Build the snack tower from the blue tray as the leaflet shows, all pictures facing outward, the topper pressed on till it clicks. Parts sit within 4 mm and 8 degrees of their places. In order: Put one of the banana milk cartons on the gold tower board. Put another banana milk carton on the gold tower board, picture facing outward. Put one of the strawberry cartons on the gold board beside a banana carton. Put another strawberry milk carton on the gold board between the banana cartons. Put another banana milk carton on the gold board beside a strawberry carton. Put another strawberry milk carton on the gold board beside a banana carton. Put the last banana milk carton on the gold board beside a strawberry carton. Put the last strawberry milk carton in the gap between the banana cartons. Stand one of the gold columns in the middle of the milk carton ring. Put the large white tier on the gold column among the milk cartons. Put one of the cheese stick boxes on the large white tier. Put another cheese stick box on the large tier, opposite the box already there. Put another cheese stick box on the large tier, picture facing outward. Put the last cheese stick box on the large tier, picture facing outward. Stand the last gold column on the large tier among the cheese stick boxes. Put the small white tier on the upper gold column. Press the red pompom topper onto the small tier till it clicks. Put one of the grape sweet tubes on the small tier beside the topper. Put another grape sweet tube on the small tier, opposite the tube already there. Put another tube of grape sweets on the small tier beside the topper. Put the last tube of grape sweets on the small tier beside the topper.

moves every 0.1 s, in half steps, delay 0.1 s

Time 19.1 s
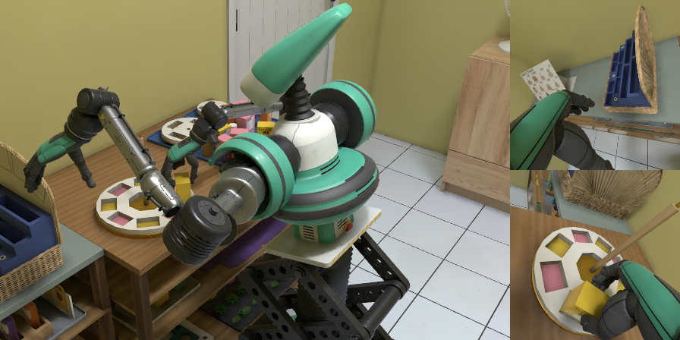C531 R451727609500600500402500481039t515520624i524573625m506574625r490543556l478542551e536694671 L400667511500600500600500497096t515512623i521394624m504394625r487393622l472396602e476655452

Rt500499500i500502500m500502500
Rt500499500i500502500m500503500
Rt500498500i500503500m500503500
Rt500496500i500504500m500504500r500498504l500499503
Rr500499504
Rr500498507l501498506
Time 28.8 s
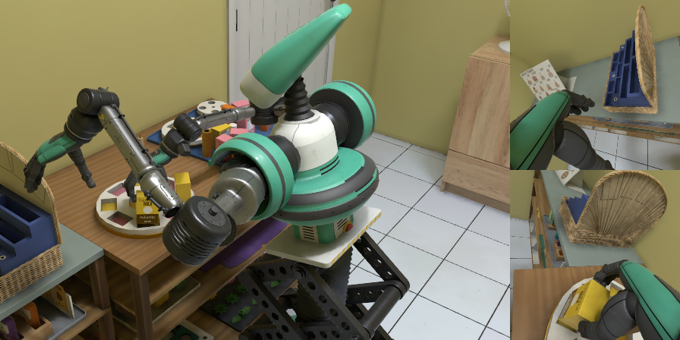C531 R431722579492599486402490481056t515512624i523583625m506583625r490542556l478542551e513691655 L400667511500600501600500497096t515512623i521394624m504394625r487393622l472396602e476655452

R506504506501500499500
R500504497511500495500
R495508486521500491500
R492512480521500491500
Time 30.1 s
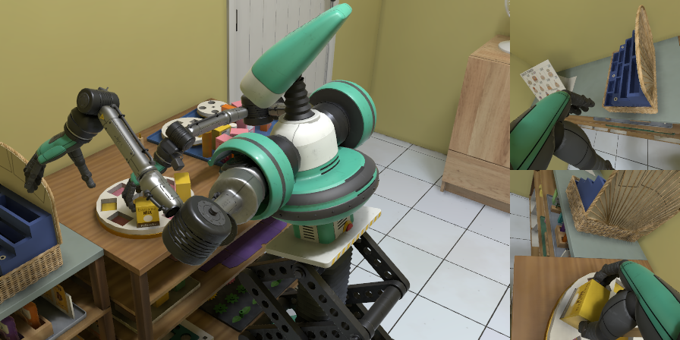C531 R430727577500600501402500479056t515512624i523582625m506583625r489543556l478542551e507688649 L400667511500600500600500497096t515512623i521394624m504394625r487393622l472396602e476655452

Rt500499500i500501500m500501500
Rt500499500i500502500m500502500
Rt500498500i500502500m500502500
Rt500498500i500503500m500503500
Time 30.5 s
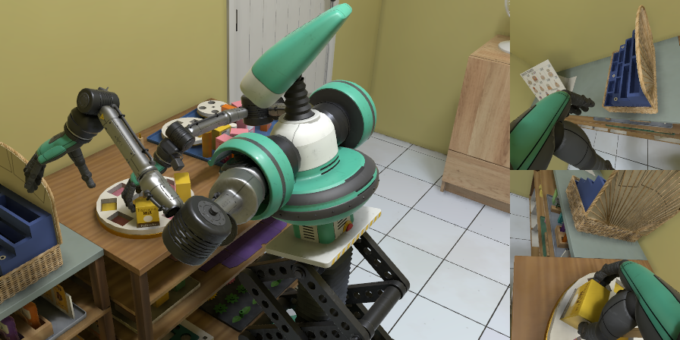C531 R430727577500600500402500479059t515510624i524584625m506584625r489543556l478542551e507688649 L400667511500600501600500497096t515512623i521394624m504394625r487393622l472396602e476655452

Rt500495500i500504500m500504500r500499502l500499503
Rt500496500i500503500m500503500r500498506
Rt500498500r500499505l501498506
Rl501499503
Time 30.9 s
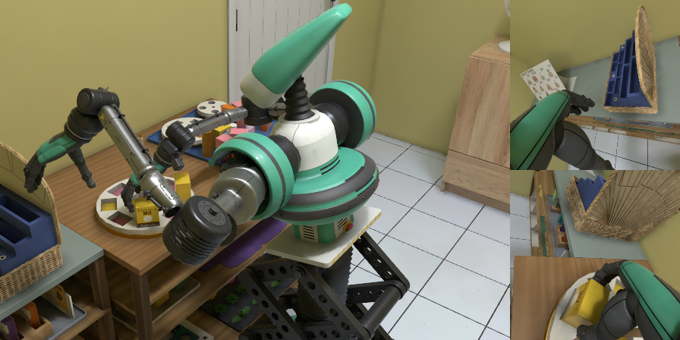C531 R430727577499600500402500479068t515505624i524588625m506588625r490541560l478541553e507688649 L400667511500600500600500497096t515512623i521394624m504394625r487393622l472396602e476655452

R500484500t500497500i500504500m500504500r500500502
R500458500r500500502l500500502
R511440512t500499500i500501500m500501500
R527438532500496500500i500498500m500498500r500500502
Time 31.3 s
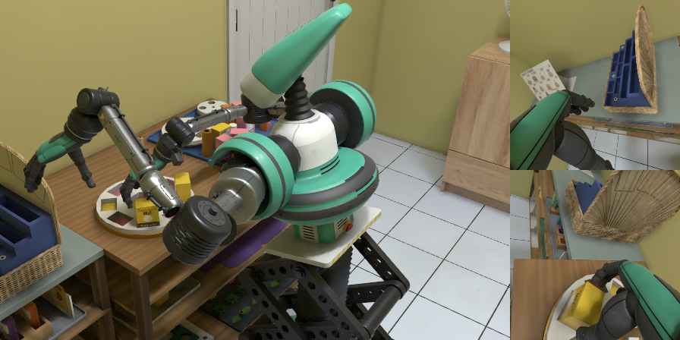C531 R430722577499600500402500479074t515503624i524592625m506592625r490541563l478540557e507686649 L400667511500600500600500497096t515512623i521394624m504394625r487393622l472396602e476655452

R547454558500490500500r500500502l501500501
R560476578500486500500l501500501e566494572
R567494591500484500500
R565500595501484499500r500499501l500499501
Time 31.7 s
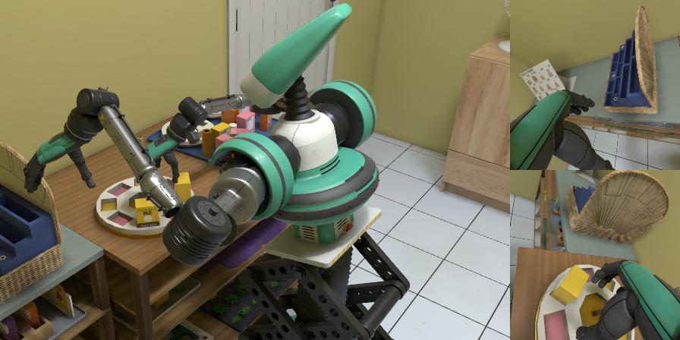C531 R440714590499600501404499473071t515504624i524589625m506589625r490541565l479540558e515684659 L400667511500600501600500497096t515512623i521394624m504394625r487393622l472396602e476655452

R562500598500484497500
R560500598500484497500
R557500601499484499500
R555502602499484499500e604496537
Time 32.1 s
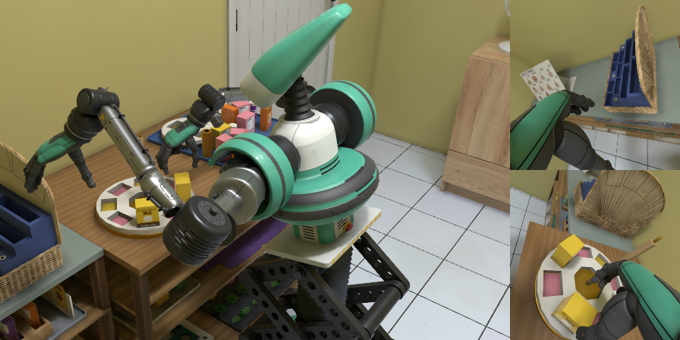C531 R452714610499600501407499462071t515504624i524589625m506589625r490540566l478539559e534685673 L400667511500600501600500497096t515512623i521394624m504394625r487393622l472396602e476655452

R552502605501484499500e600492530
R550502605501484499500e593492519
R548502603499484499500e586496512
R544500604499484499500e578492506
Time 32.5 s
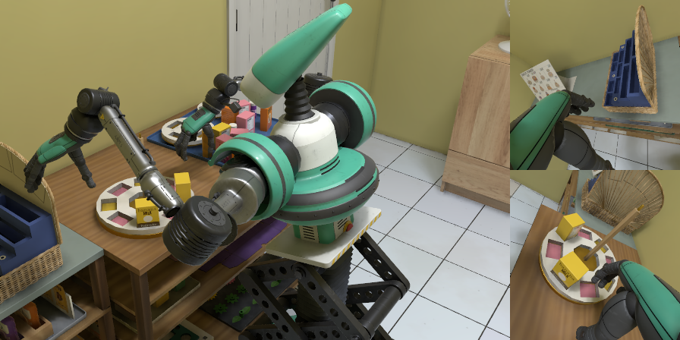C531 R462714631499600501412499452071t515504624i524589625m506589625r490540566l478539559e555685679 L400667511500600501600500497096t515512623i521394624m504394625r487393622l472396602e476655452

R542500606500484500500
R542498606501484499500
R542502606501484499500
R541500607500484500500
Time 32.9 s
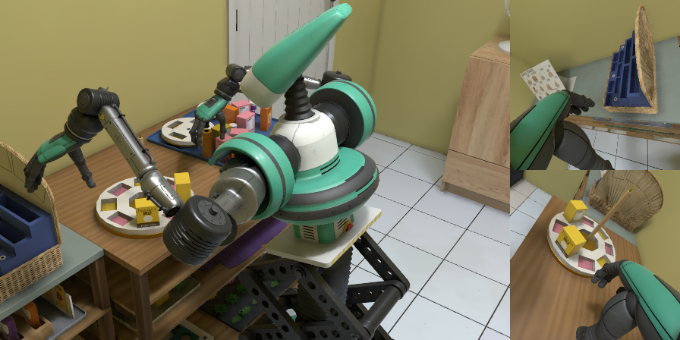C531 R471714653499600501418499442071t515504624i524589625m506589625r490540566l478539559e570683680 L400667511500600501600500497096t515512623i521394624m504394625r487393622l472396602e476655452

R541502607500484500500
R540500606500484497500
R540502606500484497500
R538500607501484499500e499492501
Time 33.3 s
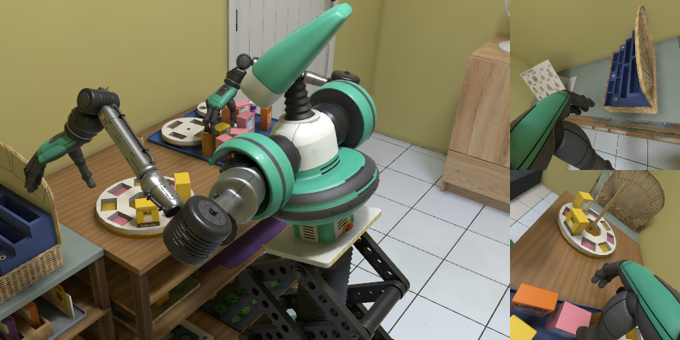C531 R479714675499600500425499433071t515504624i524589625m506589625r490540566l478539559e576683679 L400667511500600501600500497096t515512623i521394624m504394625r487393622l472396602e476655452

R540502606500484500500e491492503
R540504606500484500500e482494504
R541506604501484499500
R542508606501484499500
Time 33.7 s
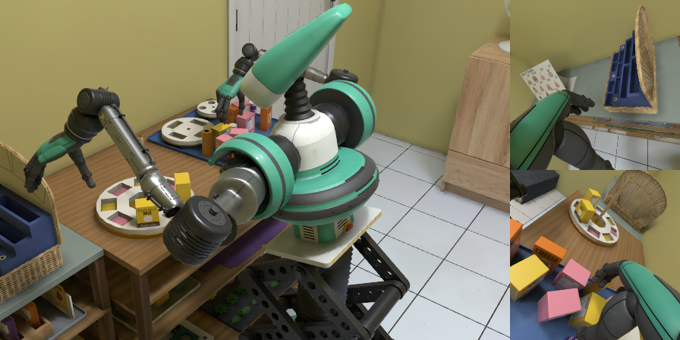C531 R487715697498600499433499425071t515504624i524589625m506589625r490540566l478539559e575682680 L400667511500600501600500497096t515512623i521394624m504394625r487393622l472396602e476655452

R541508602501484499500
R540510594501486499500
R533516576503488500500
R523528550
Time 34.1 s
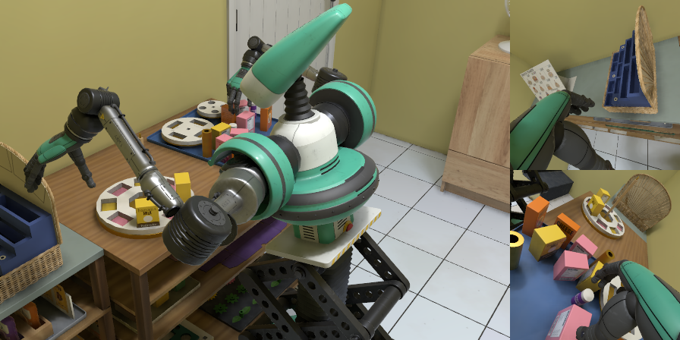C531 R496717717498600499442498419071t515504624i524589625m506589625r490540566l478539559e565681681 L400667511500600501600500497096t515512623i521394624m504394625r487393622l472396602e476655452

R512530527503496497500
hold
hold
hold
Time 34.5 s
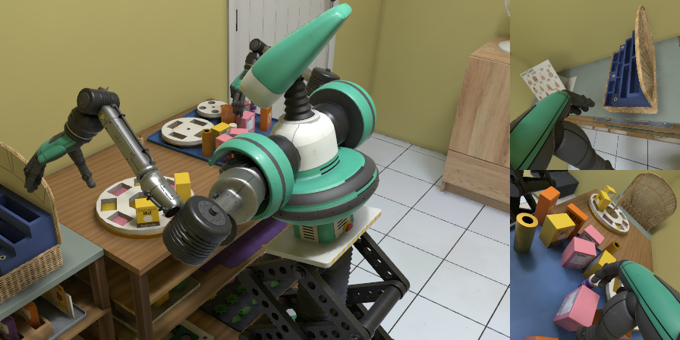C531 R498721722499600500444499417071t515504624i524589625m506589625r490540566l478539559e559681680 L400667511500600500600500497096t515512623i521394624m504394625r487393622l472396602e476655452

hold
hold
R500500500
hold
R499500501
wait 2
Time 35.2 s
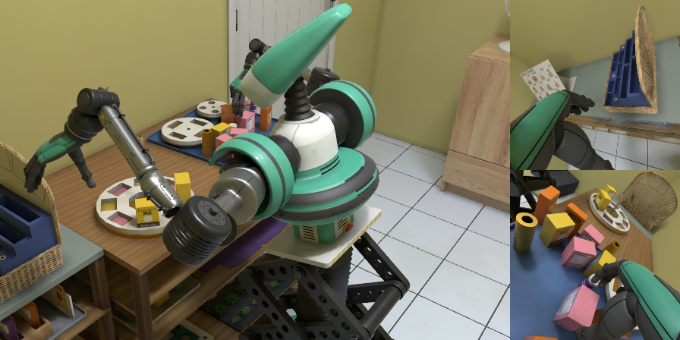C531 R498721722499600500444500417071t515504624i524589625m506589625r490540566l478539559e559681680 L400667511500600500600500497096t515512623i521394624m504394625r487393622l472396602e476655452

hold
R501514499
R503530500
R503536500
R500528500
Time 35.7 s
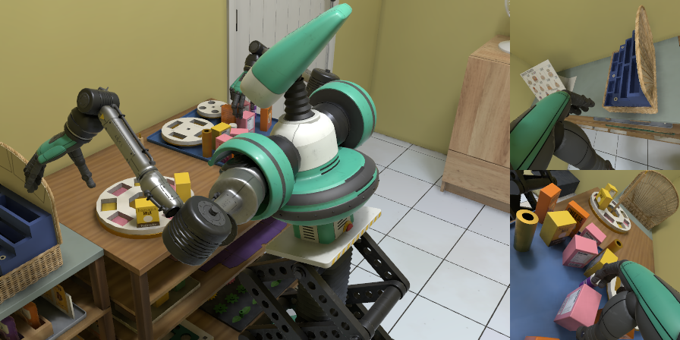C531 R498724722499600500444500417071t515504624i524589625m506589625r490540566l478539559e559682680 L400667511500600501600500497096t515512623i521394624m504394625r487393622l472396602e476655452

R500516500
hold
hold
hold
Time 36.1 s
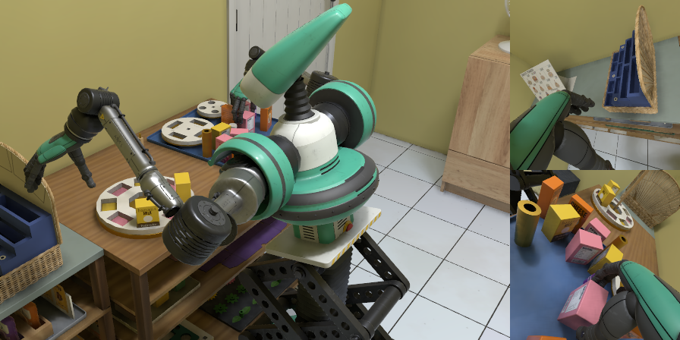C531 R498728722499600500444500417071t515504624i524589625m506589625r490540566l478539559e559684680 L400667511500600501600500497096t515512623i521394624m504394625r487393622l472396602e476655452

Rt500506500i500494500m500494500
Rt500511500i500488500m500489500
Rt500503500i500498500m500499500
Rt501508500i500497500m500497499r500500498l501500499
Rt501514499i499495500m500495499r500500497l501500497
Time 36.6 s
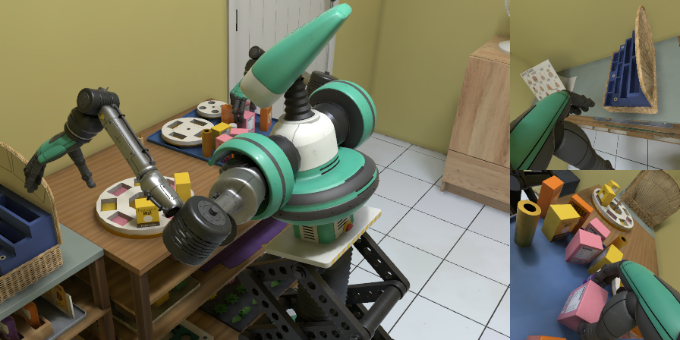C531 R498728722499600500444500417060t515509624i524584625m506584626r490540566l478539559e559684680 L400667511500600500600500497096t515512623i521394624m504394625r487393622l472396602e476655452

Rt501518499i499492500m500492499
R500488500r500500497l501501497
R499468499t501518498i500490499m500491499r500500497l501501497
R496442496500502500500t501517498
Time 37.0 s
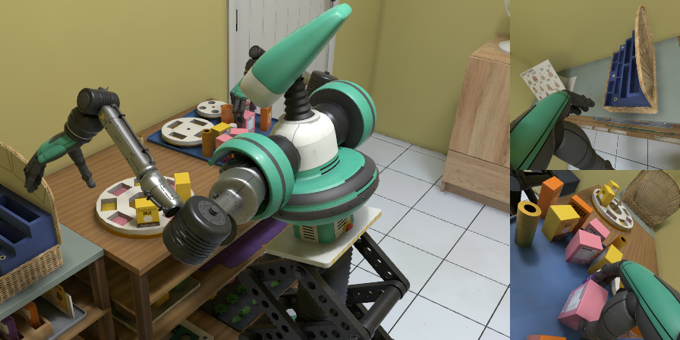C531 R498727723499600500444500417056t515512625i523583626m507583625r490540562l479539556e559683680 L400667511500600500600500497096t515512623i521394624m504394625r487393622l472396602e476655452

R495420491500504500500r500501497l500500498e508468503
R488410478500510500500
R478408463499518499500m499491498r500501497l500500498
R466422447500526497500
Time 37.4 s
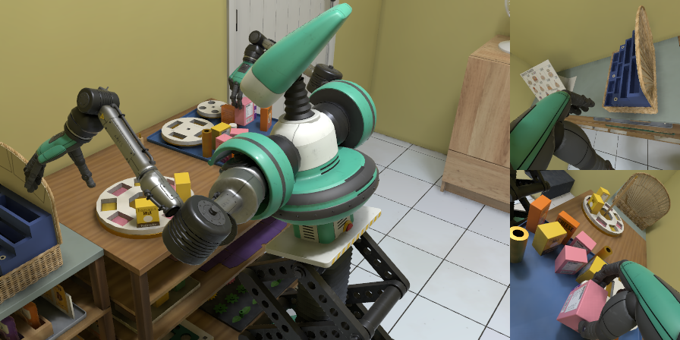C531 R496711720499600501440500420056t515511625i524582625m507583625r490541559l479540553e561678681 L400667511500600500600500497096t515512623i521394624m504394625r487393622l472396602e476655452

R456444434500532497500
R452466424497534497500r500501498l500501499
R451480422497536497500e534500498
R451484422497538497500e528496498
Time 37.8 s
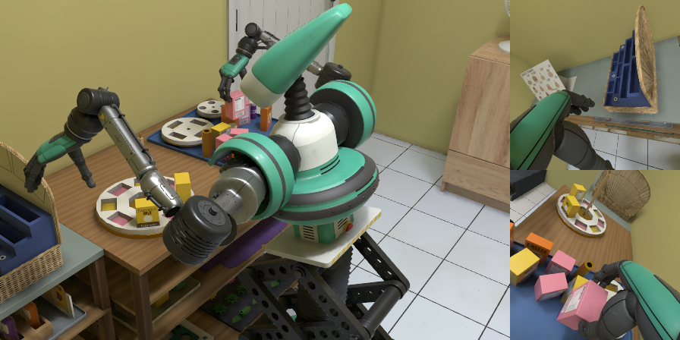C531 R487701706502600500423501436056t515511625i524582625m506582625r490542557l478540552e568677681 L400667511500600500600500497096t515512623i521394624m504394625r487393622l472396602e476655452

R451488422497538497500
R451488422497538497500
R451492422497538497500
R450494424497538497500
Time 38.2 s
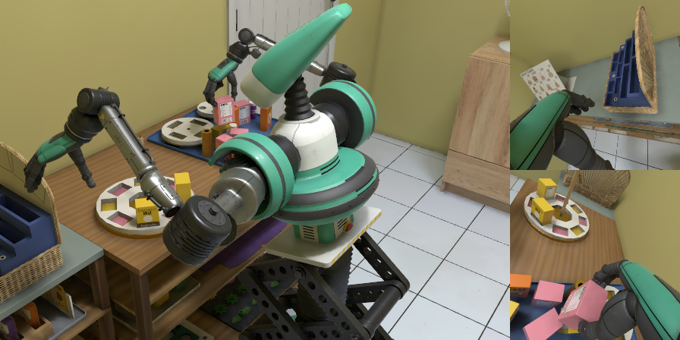C531 R478699690505600498409503458056t515511625i524582625m506582625r490542556l478541551e572677681 L400667511500600500600500497096t515512623i521394624m504394625r487393622l472396602e476655452

R450496424499538499500
R451500422497538500500
R451506422496538498500e476496501
R451514422496536498500e465496500
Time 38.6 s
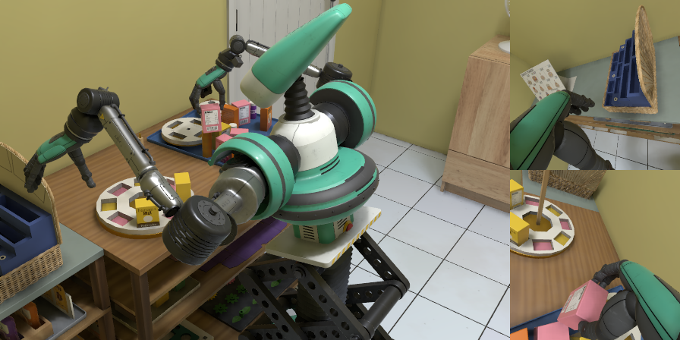C531 R468699674505600495401504484056t515511625i524582625m506582625r490542556l478541551e569677681 L400667511500600500600500497096t515512623i521394624m504394625r487393622l472396602e476655452

R451518422497536497500e459498500
R452522424496538498500
R452522424496538498500
R452522424497538500500
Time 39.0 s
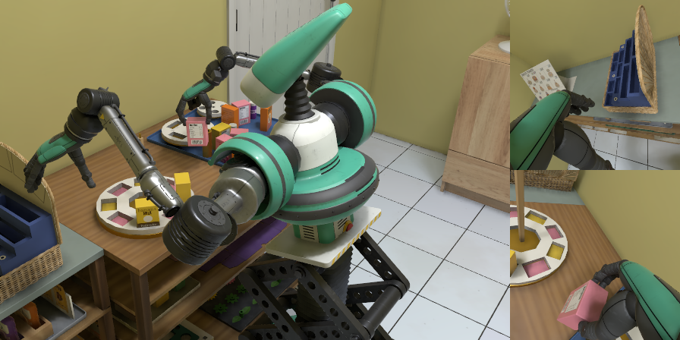C531 R458703658505599490401506510056t515511625i524582625m506582625r490542556l478541551e560677681 L400667511500600500600500497096t515512623i521394624m504394625r487393622l472396602e476655452

R452522424497538500500
R452526424496536498500
R452528424496536498500e421502478
R454530428497536500500e423502474
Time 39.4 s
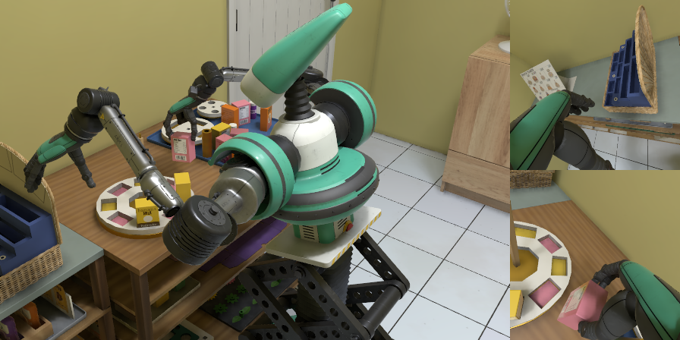C531 R448709642503599487407508535056t515511625i524582625m506582625r490542556l478541551e546678678 L400667511500600500600500497096t515512623i521394624m504394625r487393622l472396602e476655452

R459530437497532500500e433506473
R470534451497524500500
R484536471499514501500
R493528487499506501500
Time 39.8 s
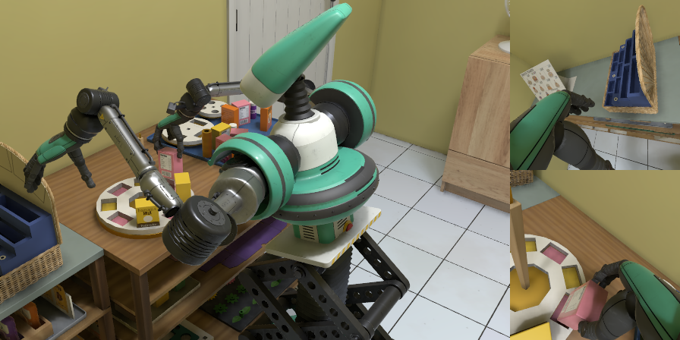C531 R440716630500599484416509553056t515511625i524582625m506582625r490542556l478541551e532680673 L400667511500600500600500497096t515512623i521394624m504394625r487393622l472396602e476655452

R499514496500502500500
hold
hold
hold
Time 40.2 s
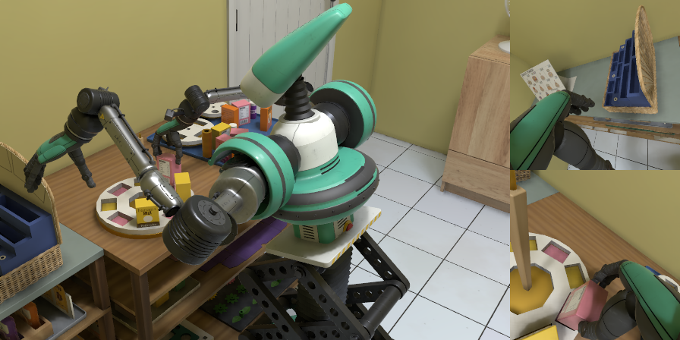C531 R439719629500599484417509555056t515511625i524582625m506582625r490542556l478541551e531682671 L400667511500600500600500497096t515512623i521394624m504394625r487393622l472396602e476655452

hold
hold
R501496499t500518497r500501500l500501500
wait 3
R501504501
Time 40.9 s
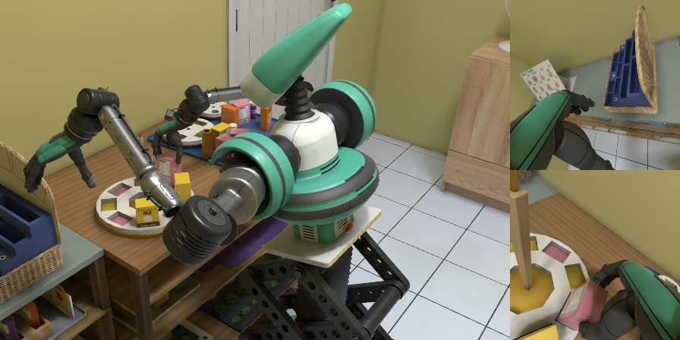C531 R440719629500599484417509555056t514511624i524582625m506582625r490543556l478542551e531681671 L400667511500600500600500497096t515512623i521394624m504394625r487393622l472396602e476655452

R500510500499502501500
R501512499
R500510500
R500506506
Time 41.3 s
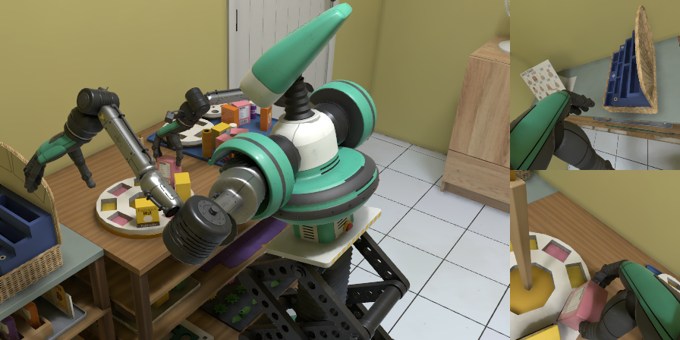C531 R440721629499599484417508555056t514511624i524582625m506582625r490543556l478542551e531683671 L400667511500600500600500497096t515512623i521394624m504394625r487393622l472396602e476655452

R500504508503500500500
R500504497513500499500
R500508483523500501500
R501510477524500502500
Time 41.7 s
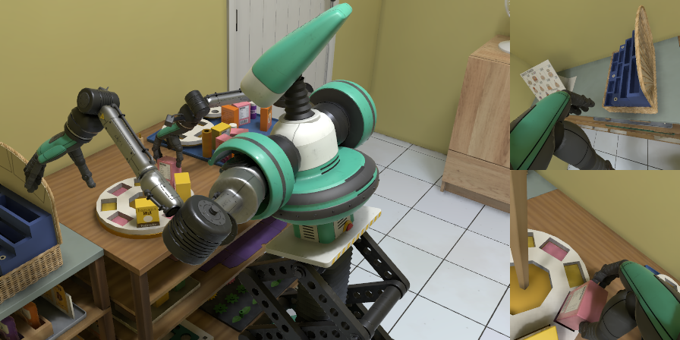C531 R439723629500599489417506556056t514511624i524582625m506582625r490543556l478542551e531683671 L400667511500600500600500497096t515512623i521394624m504394625r487393622l472396602e476655452

R502512482518500502500
R502512490
R502510496t502518498i499491499m500492499
hold
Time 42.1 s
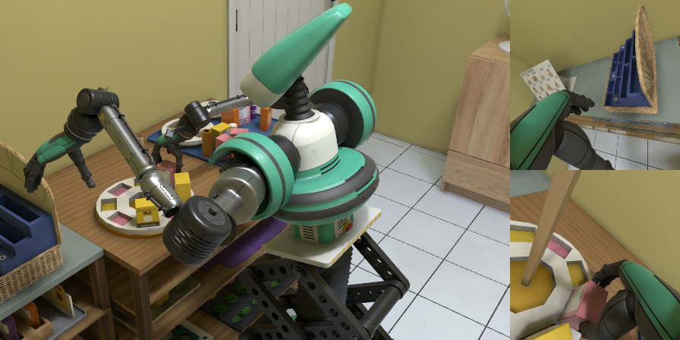C531 R439725626498600500417499556056t514511624i524582625m506582625r490543556l478542551e526683669 L400667511500600500600500497096t515512623i521394624m504394625r487393622l472396602e476655452

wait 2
R501500499t501509500i499495500m500496500
Rt499500500i500499500m500499500
R501500499501500499500t500499500i500501500m500501500
Rt500499500i500502500m500502500
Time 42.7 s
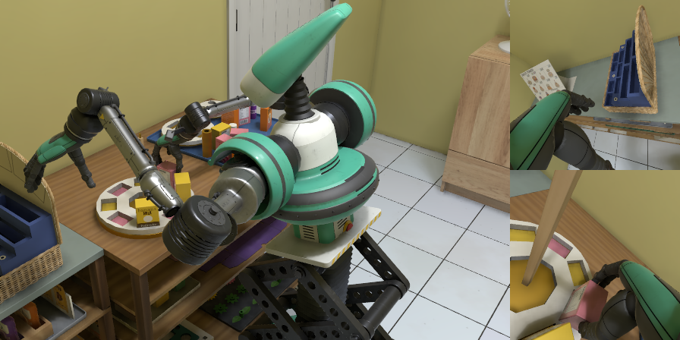C531 R439726626498600500417499556057t514510624i524583625m507583626r490543556l478542551e526683669 L400667511500600500600500497096t515512623i521394624m504394625r487393622l472396602e476655452

R500500500t500498500i500502500m500502500
Rt500497500i500503500m500503500
Rt500495500i500504500m500504500r500499502l501498502
Rt501497500r500498506l501498503
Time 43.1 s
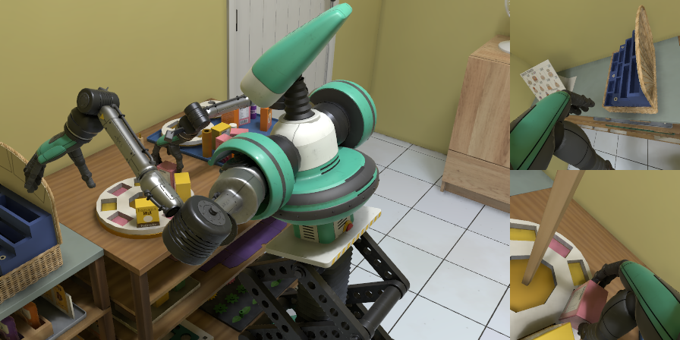C531 R439726626499600500417499556062t514508624i524585625m507585625r490543556l478542551e526683668 L400667511500600500600500497096t515512623i521394624m504394625r487393622l472396602e476655452

Rr500499505l501498506
Rr500499503
R503484503t500499500i500501500m500501500r500500502
R506460506500502500500r500500502l500500502e503476506
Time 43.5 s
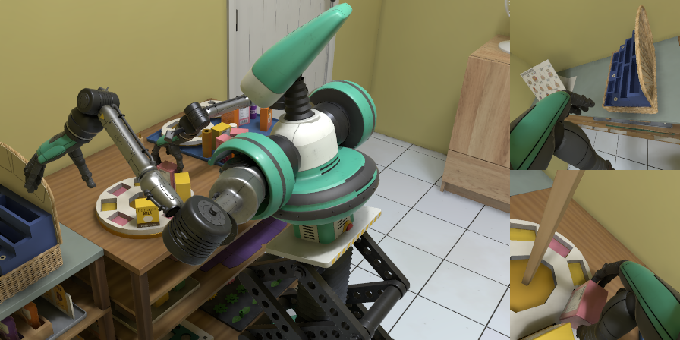C531 R439726626499600500417499556068t515505624i524588625m507588625r490541562l479539557e526683668 L400667511500600500600500497096t515512623i521394624m504394625r487393622l472396602e476655452

R516448520500510500500t500505500i500495500m500495500r500499504l500500502
R534456539500520500500i500495500l500500502
R552474558499528499500i500495500
R560486569499532499500t500503500i500499500
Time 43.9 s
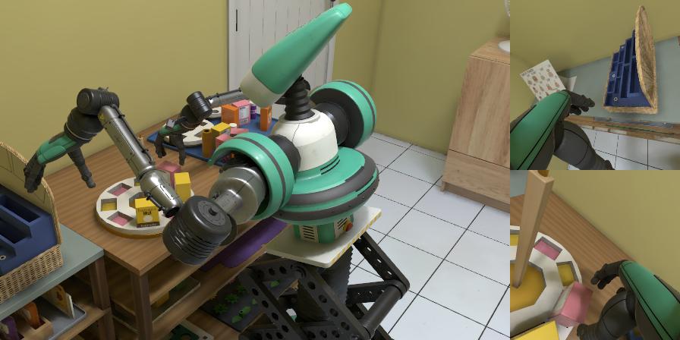C531 R443718630499600500421499562062t515508624i524585625m507585626r490540565l479539559e529679671 L400667510500600501600500497096t515512623i521394624m504394625r487393622l472396602e476655452

R563496575500536500500t500509500i500496500m500496499r500501498l500500499e559496527
R563500575501536499500t500502500i500499500m500498500r500501500l501500500e559494524
R565500574501536499500t500499500m499500500r500500501e559496521
R565498574500536497500m500501500l500500501e558498517
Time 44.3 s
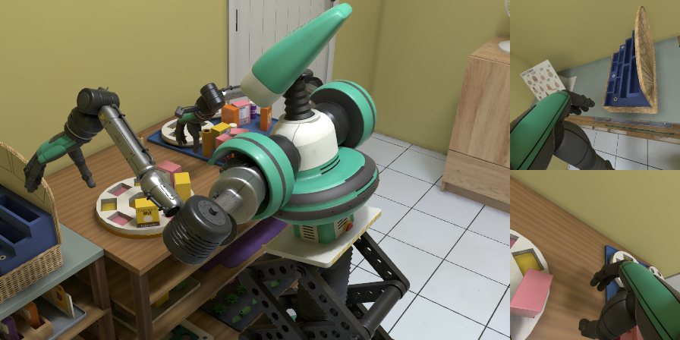C531 R455716645498600500438499579052t515515624i524582625m507581625r490541565l479539559e541678676 L400667511500600501600500497096t515512623i521394624m504394625r487393622l472396602e476655452

R563500575499536499500m500501500e560498514
R563498575500536500500e561496511
R565500574501536499500e559498510
R565500574501536499500e558498506
